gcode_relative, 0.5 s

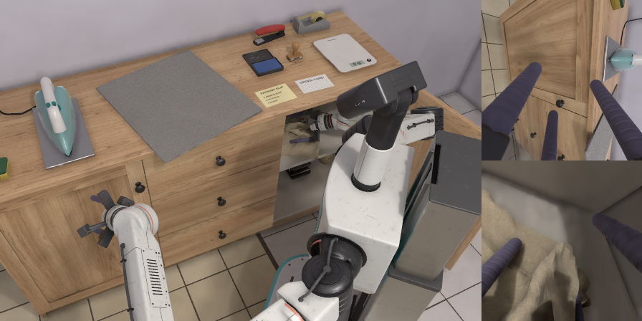R 374 -694 475, 89 7 -45, 45 5 89, 114. L 699 182 815, 72 -34 -61, 55 -26 79, 81. Camera 101 748 1855, 22 -63 -74, -94 -35 2

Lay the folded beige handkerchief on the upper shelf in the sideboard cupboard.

T1 G91 G1 X-0.4 Y-2.5 Z0.9 A0.2 B-0.2 C-0.5 S114.4
T2 G91 G1 X0.0 Y-0.1 Z0.0
